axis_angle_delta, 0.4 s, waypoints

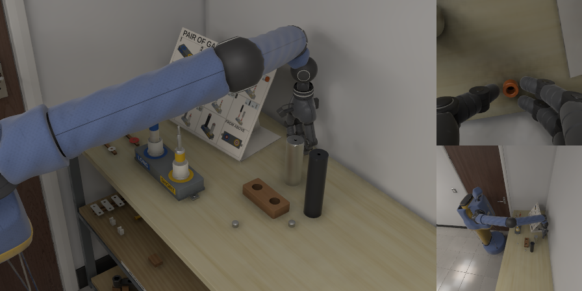R 1000 -259 32, 6 -1 -100, 30 95 1, 27, tips 0 -25 177, 15 25 178, -15 24 178. Base. Camera -178 -1323 1114, 51 64 -57, 78 -62 0

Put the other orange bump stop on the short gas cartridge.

position: 0.0 0.0 -1.0; rotation: 0.47 -0.88 -0.01 0.1; gripper: 2.8; thumb: 0.0 0.0 0.0; index: 0.0 0.0 0.0; middle: 0.0 0.1 0.0
base: 0.0 0.0 0.0
